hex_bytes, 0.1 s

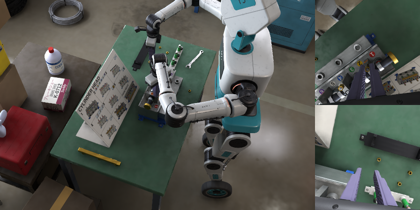R 35 1595 1416, 1 100 0, 22 0 98, 32. L 62 1538 1106, 0 100 0, -75 0 -66, 12. Base. Camera 2517, 3 83 56, 100 -4 0

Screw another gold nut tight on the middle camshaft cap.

800800800800800800BF4800800800800800800C9E800800800
